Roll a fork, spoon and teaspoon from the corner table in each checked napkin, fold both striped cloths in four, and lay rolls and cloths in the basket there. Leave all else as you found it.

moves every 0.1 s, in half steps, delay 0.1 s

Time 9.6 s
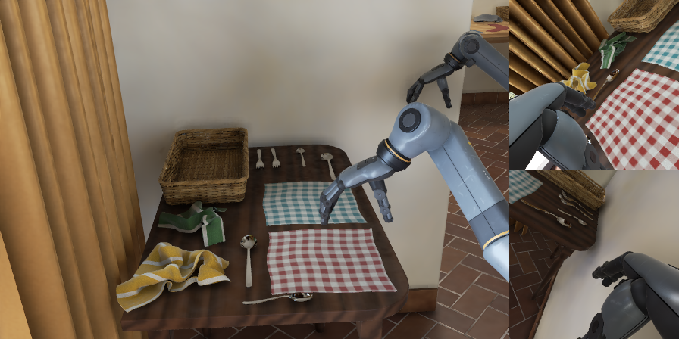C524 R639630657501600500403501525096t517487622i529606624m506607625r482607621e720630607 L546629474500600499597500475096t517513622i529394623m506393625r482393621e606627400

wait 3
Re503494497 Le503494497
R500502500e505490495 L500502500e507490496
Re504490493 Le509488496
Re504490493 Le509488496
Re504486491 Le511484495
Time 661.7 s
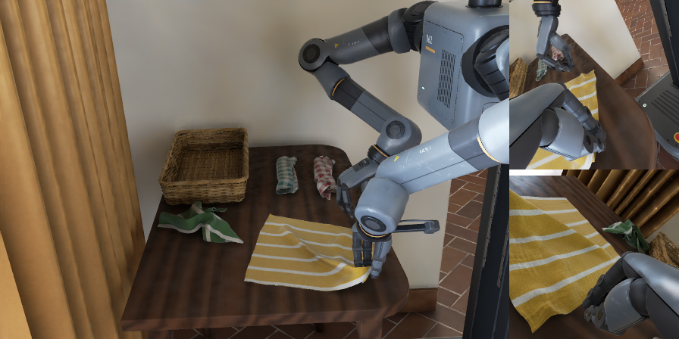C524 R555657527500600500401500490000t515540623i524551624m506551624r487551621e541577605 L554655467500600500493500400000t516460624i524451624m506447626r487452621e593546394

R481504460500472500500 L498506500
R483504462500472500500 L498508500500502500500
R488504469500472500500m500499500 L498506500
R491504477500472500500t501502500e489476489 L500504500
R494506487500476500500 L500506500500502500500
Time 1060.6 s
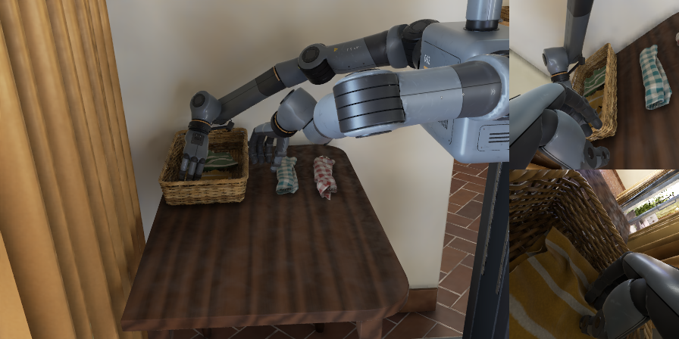C524 R450659591469595499503500400015t517529623i525560625m506560625r486562621e541582609 L504629547482598510543517411025t517474624i525432625m506432625r486432621e540560435

Rt500504500i499495500m500494500r500496500
Rt500504501i499494500m500494500r500496500
Rt500504501i499494500m500494500r500496500
Rt500505500i499494499m500494500r500496500
Rt500507499i500494498r500496500
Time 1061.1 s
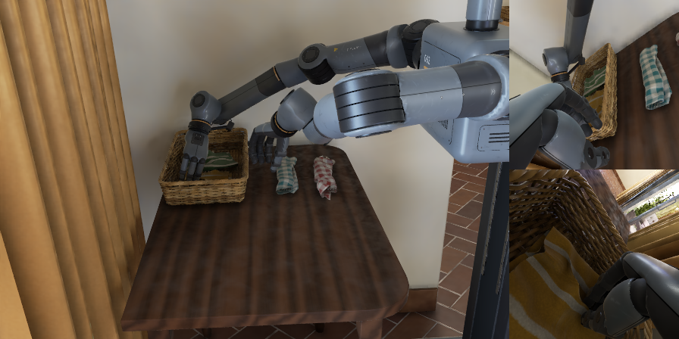C524 R450659591469595499503500400002t517534624i524553625m506551625r487556621e541582609 L504629547482598510543517411025t517474624i525432625m506432625r486432621e540560435

Rt500508499m500498499r500495500
Rt501508498m500497498r501494500
Rt502520493i499489496m500494496
Rt504530486i499482492m500490494
Rt505533484i498480491m500489494
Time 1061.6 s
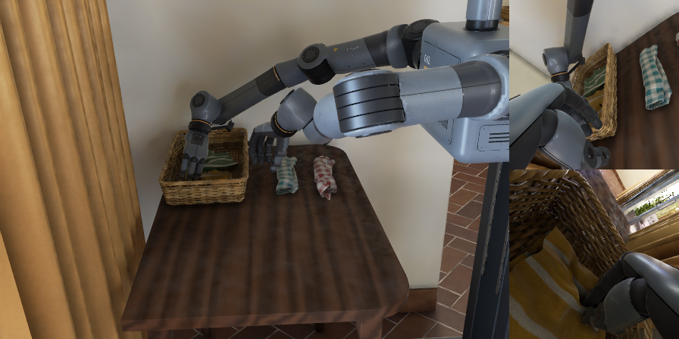C524 R450659591469595499503500400000t516536624i524551625m506549626r487548621e541582609 L504629547482598510543517411025t517474624i525432625m506432625r486432621e540560435

hold
hold
hold
hold
Rt505533485
hold
Ri498480491
hold
Rt505533484
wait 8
R501496492498500500500
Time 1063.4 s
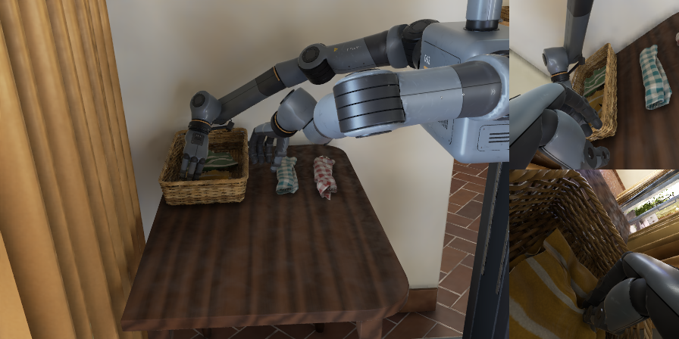C524 R450659591470595499503500400000t516538624i524550625m506549626r487547621e541582609 L504629547482598510543517411025t517474624i525432625m506432625r486432621e540560435

R500494484496500500500
R500492482494500501500
R500494482494500501500
R502496482494500501500
R502496482494500499500
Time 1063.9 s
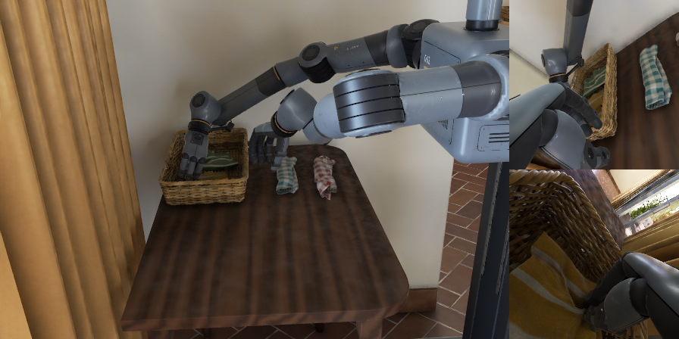C524 R450658586469595495503496400000t516538624i524550625m506549625r487547621e541582610 L504629547482598510543517411025t517474624i525432625m506432625r486432621e540560435

R500498482494500499500
R500500480494500501500
R502502480494500501500
R502500482494500501500
R500502482494500501500
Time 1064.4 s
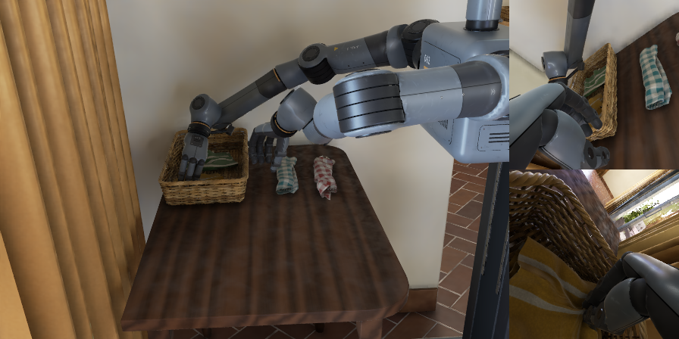C524 R450658581469595490503490400000t516538624i524549625m506549625r487547621e541582610 L504629547482598510543517411025t517474624i525432625m506432625r486432621e540560435

R500502482494500501500
R501502488
R500500496498500500500
hold
hold
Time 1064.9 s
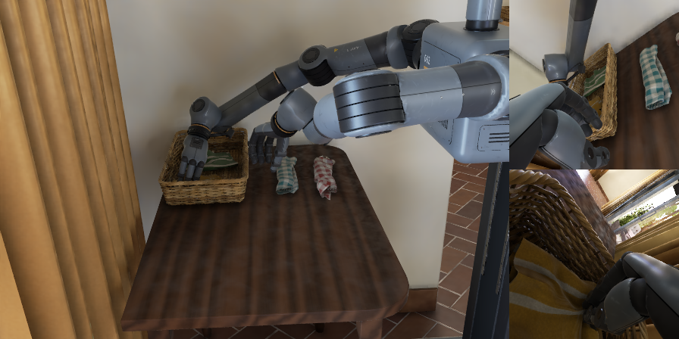C524 R450658578469594487503487401000t516538624i524549625m506549625r487547621e541584609 L504629547482598510543517411025t517474624i525432625m506432625r486432621e540560435

R500506502504500500500
R500512502508500497500
R500514502510500497500
R500514502510500499500
R502510504510500499500
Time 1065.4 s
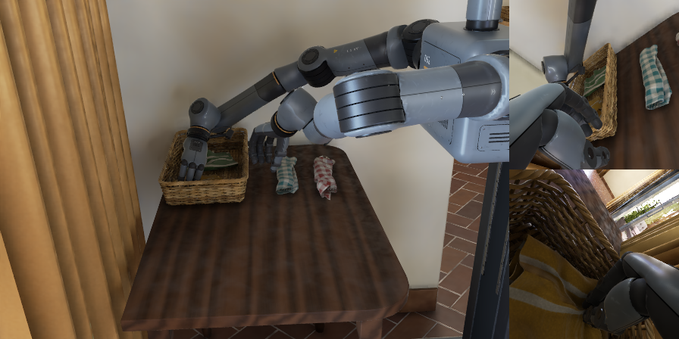C524 R450660578470595493503493400000t516538624i524549625m506549625r487547621e540584607 L505629547482598510543517411025t517474624i525432625m506432625r486432621e540560435

R503512508508500499500
R499512508506500499500
R499510510
R502508514502502500500
R504508516
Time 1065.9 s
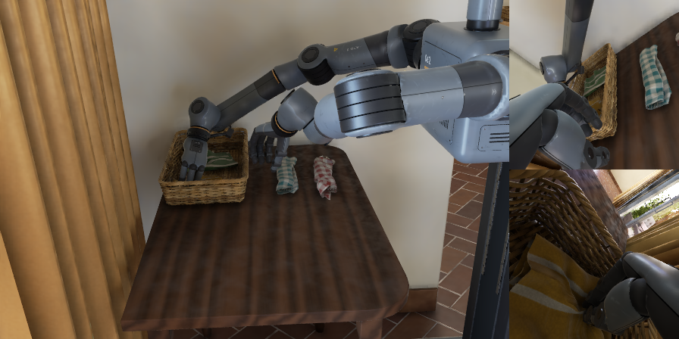C524 R450661580471596497503497400000t516538624i524549625m506549625r487547621e540582608 L505629547482598510543517411025t517474624i525432625m506432625r486432621e540560435

R504508518500502500500
R504508520502502498500
R504506522502502498500
R504506522502502500500
R505506524
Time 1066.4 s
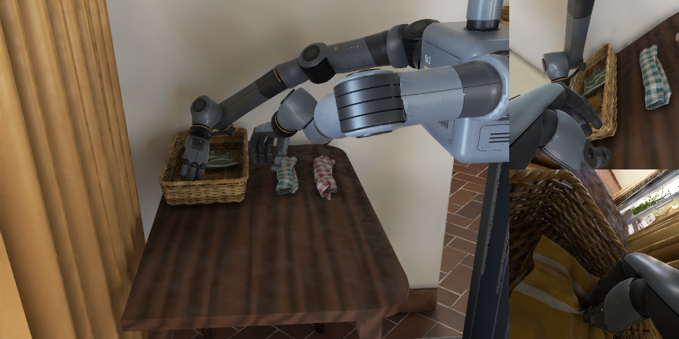C524 R451661584471596498500498400000t516538624i524549625m506549625r487547621e541582610 L505629547482598510543517411025t517474624i525432625m506432625r486432621e540560435

R505506526500502500500
R505506528500504500500
R505506526
R504506518502502498500
hold
